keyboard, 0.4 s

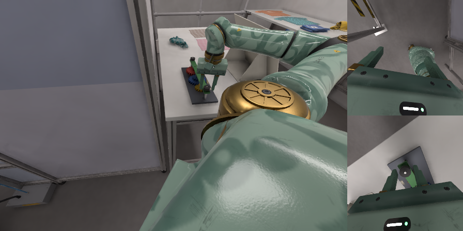R 152 341 483, 1 100 0, -99 1 17, 42. L -451 280 -280, 0 100 1, 47 0 88, 110. Base. Head -62 48. Camera 1278, 0 74 67, 100 0 0

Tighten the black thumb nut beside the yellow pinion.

R> q43
